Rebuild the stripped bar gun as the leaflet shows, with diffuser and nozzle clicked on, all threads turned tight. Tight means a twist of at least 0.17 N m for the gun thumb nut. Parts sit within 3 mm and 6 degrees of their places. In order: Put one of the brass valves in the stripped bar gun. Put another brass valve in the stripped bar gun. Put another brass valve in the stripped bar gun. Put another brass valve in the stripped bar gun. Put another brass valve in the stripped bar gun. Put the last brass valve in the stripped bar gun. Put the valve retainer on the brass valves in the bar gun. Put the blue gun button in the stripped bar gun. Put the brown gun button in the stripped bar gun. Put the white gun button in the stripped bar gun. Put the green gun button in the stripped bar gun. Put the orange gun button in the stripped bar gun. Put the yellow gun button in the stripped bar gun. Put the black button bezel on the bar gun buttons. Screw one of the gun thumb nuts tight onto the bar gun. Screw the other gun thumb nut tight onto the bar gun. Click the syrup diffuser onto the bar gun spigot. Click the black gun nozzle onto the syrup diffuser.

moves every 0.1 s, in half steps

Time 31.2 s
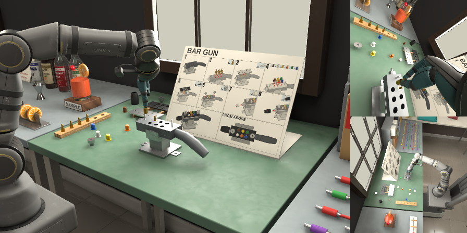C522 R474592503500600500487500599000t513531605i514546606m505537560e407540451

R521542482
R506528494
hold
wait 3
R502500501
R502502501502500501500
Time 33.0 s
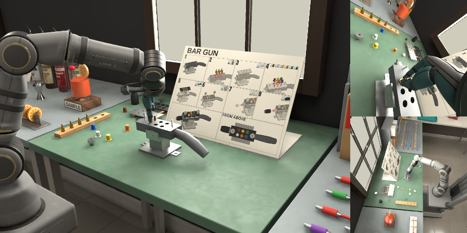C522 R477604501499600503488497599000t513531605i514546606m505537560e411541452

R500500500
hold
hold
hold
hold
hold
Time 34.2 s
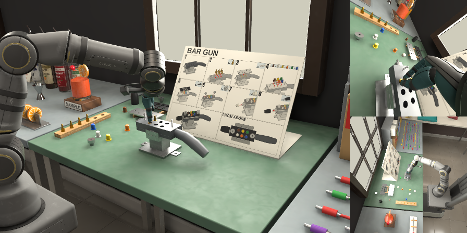C522 R476604502499600503488497599000t513531605i514546606m505537560e410541452

Rt500501500i500499500
R501496498t500499500i500501500
R503494499t500498500i500502500
R503486499t500497500i500502500
R499474504t500497500i500503500
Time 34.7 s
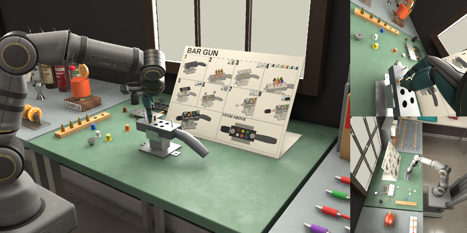C522 R476603501499600503488497599000t513529605i514548606m505537560e410541452

R481462517t500492500i499508500m500500501
R460454534497500501500t500492499i499510499m500500502
R431466556497502501500
R410488574t500497500m500500502
R397510586
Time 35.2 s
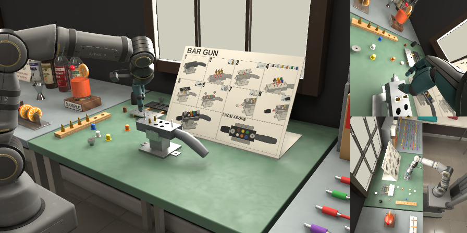C522 R467596509499600502488498599014t513521604i513558605m505537562e404539451

R393522591
R392530593498500499500
R394534594
R394534594
R394532594
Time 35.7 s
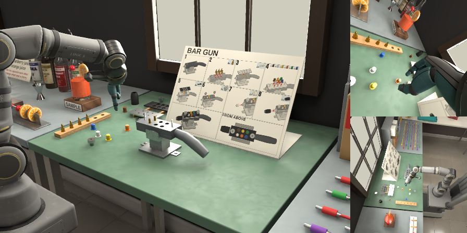C522 R445602528499600500489500599015t513520605i513559605m505537562e396538450

R392532593
R394530594500500500500
R395532592
R397532591501500498500
R410538578501498498500
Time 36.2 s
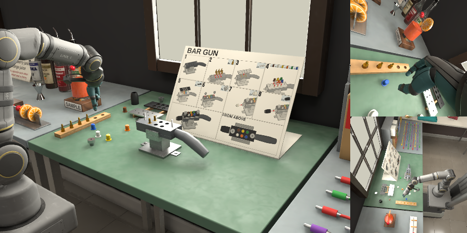C522 R425608546499600500489500599015t513520605i513559605m505537562e397539455

R429540562
R457530538
R479516518
R494506506
hold
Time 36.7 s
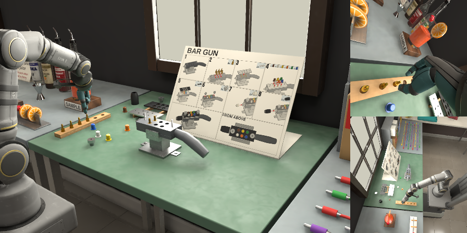C522 R413614556500600500488500599015t513520605i513559605m505537562e398540460

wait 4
R503498499
hold
hold
R503512499t500507500i500496500
R503524499
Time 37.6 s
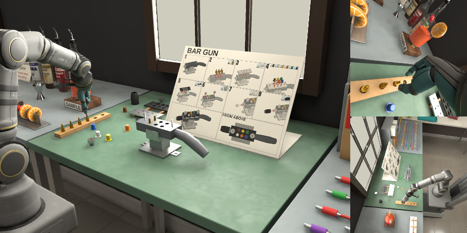C522 R414614556500600500488500599015t513520605i513559605m505537562e398540460

R503530499t500506500i500496500
R503528499t500506500i500496500
Rt500505500i500496500
Rt500505500i500496500
R500502500t500506499i500496500
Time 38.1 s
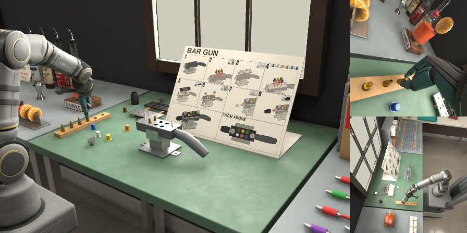C522 R414619556500600500488500599001t513531605i513552605m505537562e399540461

Rt500506500i500496500
Rt500505500i500495500
Rt500501499i500498499
R502498501t500502499i500497499m500500499
R502494501m500500498
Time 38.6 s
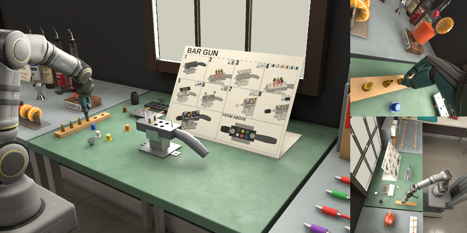C522 R414619556500600500488500599000t513534605i513549605m505537562e399541461

R502484501i500498499m500500497
R503474497
R520462486
R540450472
R568446454
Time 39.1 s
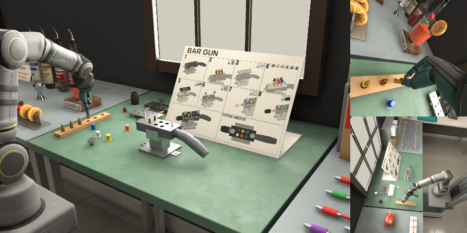C522 R416614554500600500488500599000t512534605i513549605m505537560e398540459

R587448440
R602452430
R607454428501500498500
R609458427
R609458427
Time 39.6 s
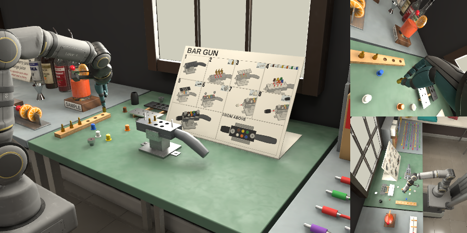C522 R433605542500600501488499599000t512534605i513549605m505537559e397538453

R611460427
R609460427
R610462425
R608462424
R607466422
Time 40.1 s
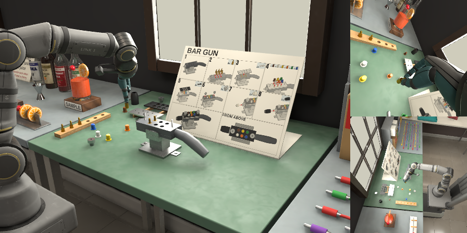C522 R458596525501600501488499599000t512534605i513549605m505537559e402539453

R606468419
R605476415499500502500
R601486413t501503499i500499500
R589506419
R571524432
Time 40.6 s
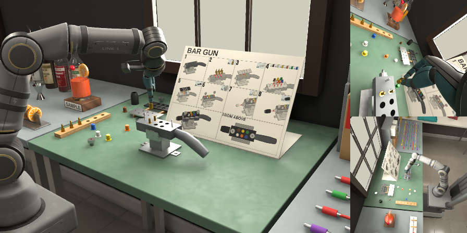C522 R479592508500600501488499599000t513534605i513550605m505537559e413542454

R545536457
R523538478
R509528493498500499500
hold
hold
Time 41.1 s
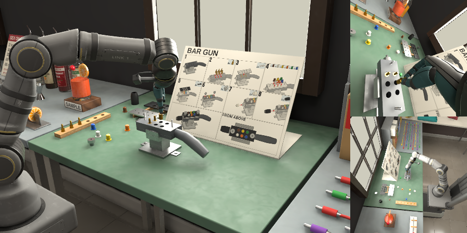C522 R485598502500600500488500599000t513534605i513550606m505537559e417544454

hold
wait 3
R497500501
hold
hold
hold
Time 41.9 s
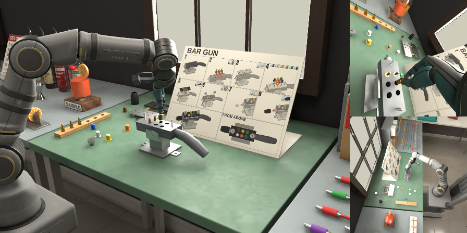C522 R485598502500600500488500599000t513534605i513550606m505537559e417544454

hold
R501498498506500502500
R504498495510500502500
R504502495
R501506496506500502500
R501512498
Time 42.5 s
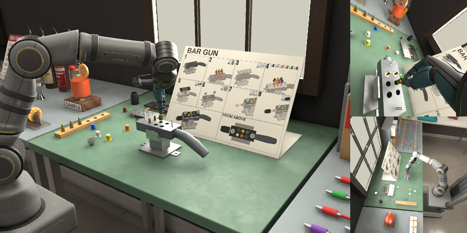C522 R485598502499600504488496599000t513534605i513550606m505537559e417544453

R500516500
R500520500500500500500
R500522500
R500522500
R502520501
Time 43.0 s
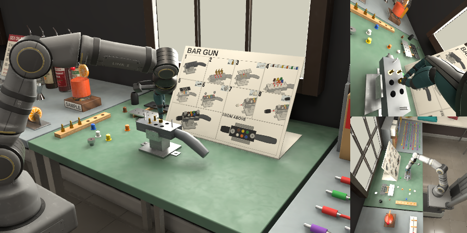C522 R485602502499600505488495599000t513534605i513550606m505537559e417544453

hold
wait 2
R500500500
hold
hold
Rt500501500
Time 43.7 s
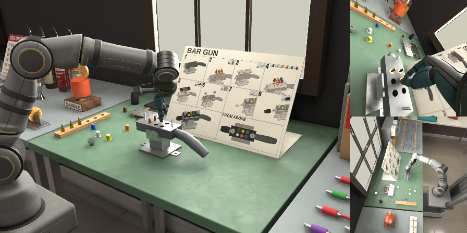C522 R485604502499600505488495599000t513534605i513550606m505537559e418544453

R500498500t500499500i500499500
R500496500i500501500
R500494500t500499500i500502500
R502486501t500498500i499503500
R497474503t500496500i499504500
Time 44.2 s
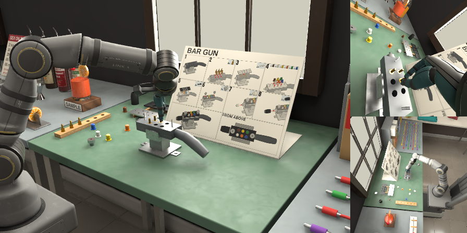C522 R485603502499600505488495599000t513533605i513551606m505537559e418544453

R479464512498500499500t500489500i500508500m500500501
R453458524t500489500m500500502
R423466538496500499500i500504500
R401480551m500500502
R387496561496500499500
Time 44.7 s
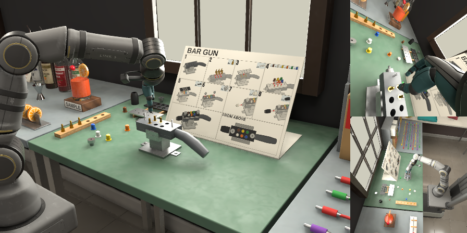C522 R474596507500600503488497599014t512521605i513559606m505537561e409541452

R381508566t500499500
R380518567
R382524568497500501500
R386528569
R385530571
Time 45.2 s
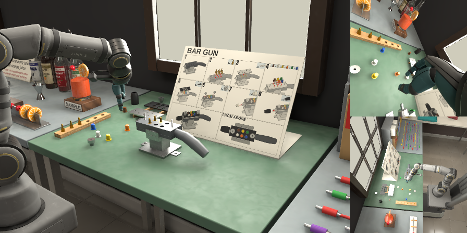C522 R452599520500600501488499599015t512520605i513559606m505537562e395538448

R387530572
R387530572498500499500
R391530573
R390530575
R390532575
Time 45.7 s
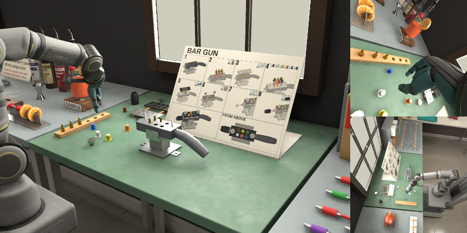C522 R429605535501600500488500599015t512520605i513559606m505537562e391538448

R393532572
R407536562
R427538548
R456530529
hold
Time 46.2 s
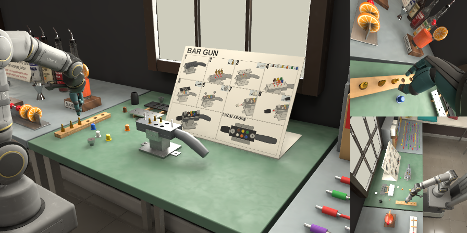C522 R409613548500600500488500599015t512520605i513559606m505537562e393538453

R494506504
hold
hold
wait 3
R504498499
hold
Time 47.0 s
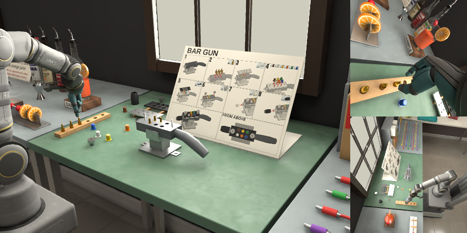C522 R408614549500600500488500599015t512520605i513559606m505537562e393538453

hold
R503500499
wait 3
R503512499t500506500i500494500
R503524499
R501530498t500506500i500494500
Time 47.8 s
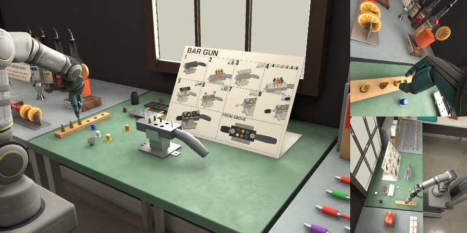C522 R408615549500600500488500599011t512523605i513556606m505537562e394538454

R500528500t500505500i500494500
R500518500t500505500i501494500
Rt500505500i501493500
Rt500505500i501493500
Rt500506500i501494499
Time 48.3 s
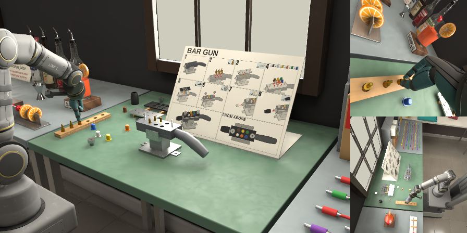C522 R408619549500600500488500599000t513531605i514547606m505537562e395539455

Rt500503499
Rt500504498m500500499
R502498501t501504498i500498499m500500498
R502494501m500500497
R502486501
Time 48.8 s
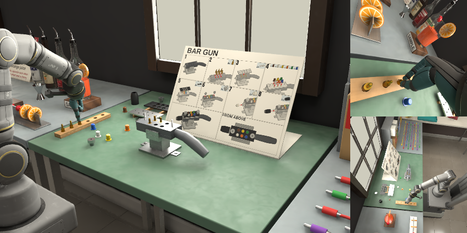C522 R408619549500600500488500599000t512529605i514544606m505537561e395539455

R505474498
R519460488
R539448474499500502500
R566446453499502502500
R584448437
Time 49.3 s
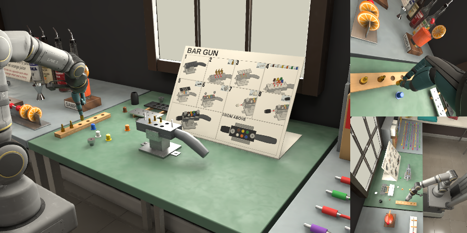C522 R412613546500600500488500599000t512529605i514543606m505537559e392538451

R597454424
R603458420
R606462419498500499500
R606464419
R606464419
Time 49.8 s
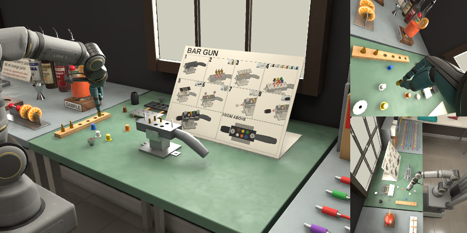C522 R432604531500600500489500599000t512529605i514543605m505537559e390537446

R606464419
R607464422
R607464422
R610466425
R612468425
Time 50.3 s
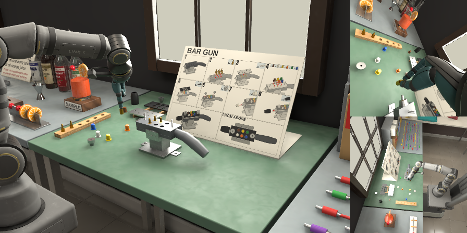C522 R456595513500600499489501599000t512529605i514543605m505537559e395538447

R613472428500500500500
R614480432500498500500
R604500442
R587520453500498500500
R557534472
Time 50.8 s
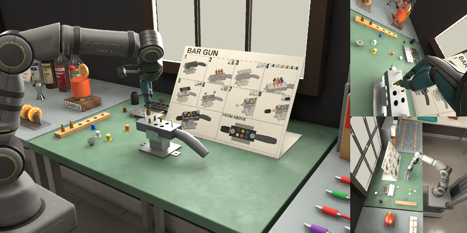C522 R477593500499600500488500599000t512529605i514543605m505537559e409541452

R529536485
R510526497501500498500
hold
hold
hold
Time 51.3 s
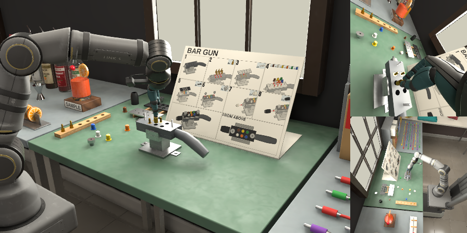C522 R481598498500600500487500599000t512529605i514543605m505537559e412542452

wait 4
R499500502
hold
hold
R501498504497500501500
R500498506493500502500
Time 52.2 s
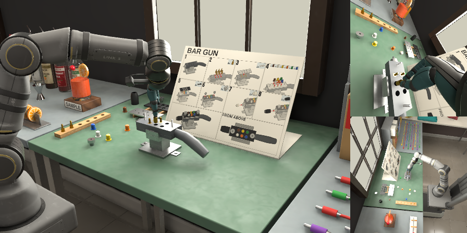C522 R481598498500600500487500599000t512529605i514543605m505537559e412542452

R500502506
R501508504495500502500
R502512501
R502516501
R500520500
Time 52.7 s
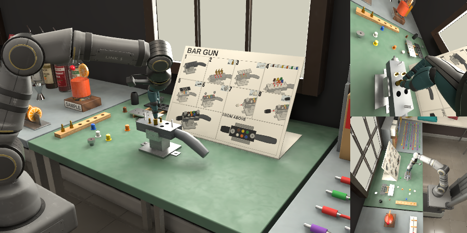C522 R481599499499600496487503599000t512529605i514543605m505537559e413542453

R500522500
R500522500
R502520501
hold
hold
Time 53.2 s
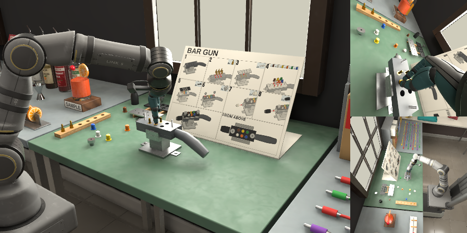C522 R481604499499600496487503599000t512529605i514543605m505537559e414543453

R500502500
hold
hold
hold
Rt501503499i500499500
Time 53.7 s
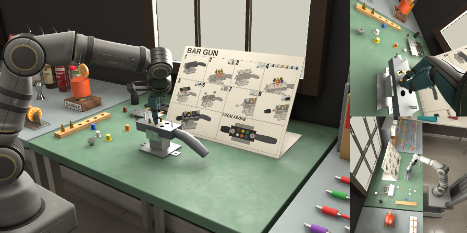C522 R481604499499600496487503599000t512529605i514543605m505537559e414543453

R500498500t500499500i500501500
R500496500
R502494501t500499500i500502500
R502486501t500498500i499504501
R497474501t500498500i499505501
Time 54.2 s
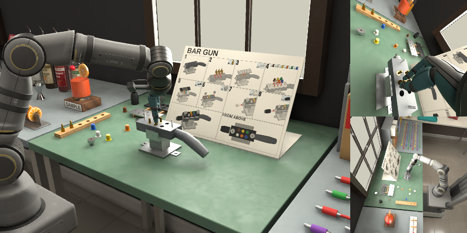C522 R481603499499600496487503599002t512526605i514544606m505537559e414543453

R481460510t500493499i498513500m500500501
R460450522503500499500t501491499i499515499m500500502
R430458541t500494499i499512499m500500502
R404474555t500499500m500500502
R388494564503500499500i500502500
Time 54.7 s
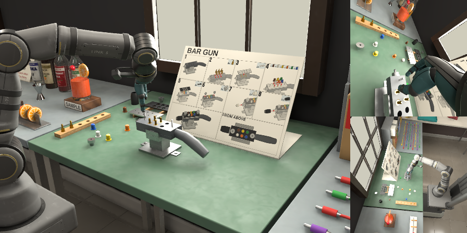C522 R471595504499600497487503599017t512518604i513558605m505537561e406540451

R381508566
R380518563
R380522563
R381526564
R381528564502500501500
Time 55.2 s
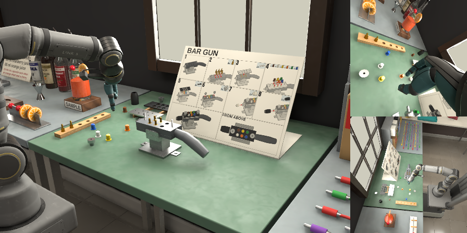C522 R444599519500600498488502599015t512520605i513559605m505537562e392538446

R381530564
R382532562
R382532562
R382534562
R383534564502500501500
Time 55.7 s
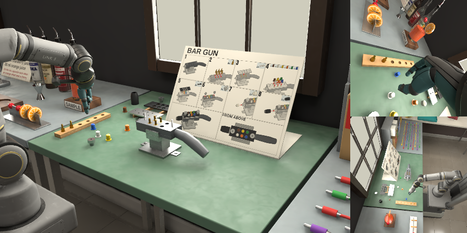C522 R419606532500600499488501599015t512520605i513559605m505537562e386538443

R388538562
R404542553
R426546541502500501500
R455534524
hold
